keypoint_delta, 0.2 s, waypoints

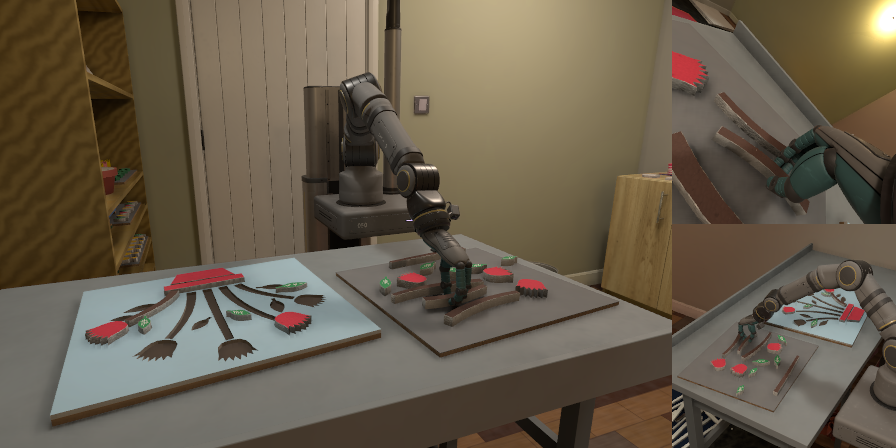R 198 301 678, 0 100 0, 35 0 -94, 11, tips 13 27 104, 18 50 106, 3 51 105. Base. Camera 329, 0 24 97, 100 2 0

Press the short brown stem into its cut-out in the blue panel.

R481468503503499497496499504t500502499i500499499m500499500
